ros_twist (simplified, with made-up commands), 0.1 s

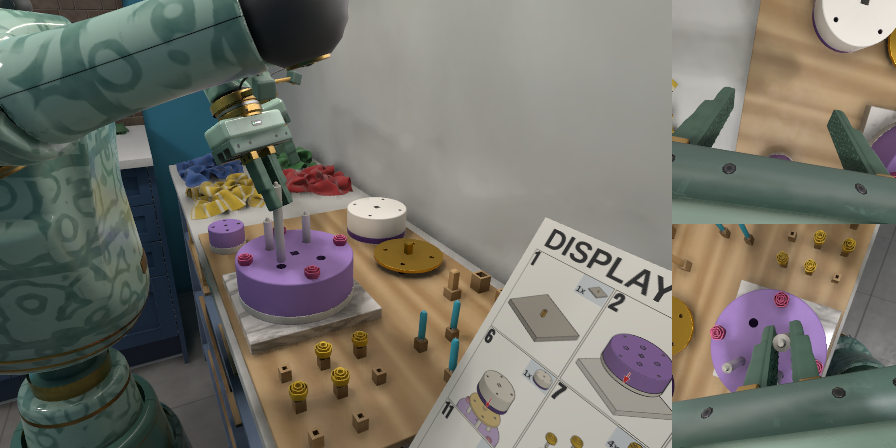R 361 -143 214, 28 -39 -88, -81 -58 0, 13. L 447 190 192, 34 3 -94, 9 -100 0, 91. Base. Camera 256 -721 431, 29 87 -40, 95 -32 -1

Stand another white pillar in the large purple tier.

right_twist: {linear: {x: 0.001, y: -0.005, z: -0.034}, angular: {x: 0.00, y: 0.00, z: 0.00}}
right_gripper: {position: 0.001}
left_twist: {linear: {x: 0.000, y: 0.000, z: 0.000}, angular: {x: 0.00, y: 0.00, z: 0.00}}
left_gripper: {position: 0.091}
cmd_vel: {linear: {x: 0.000, y: 0.000}, angular: {z: 0.00}}
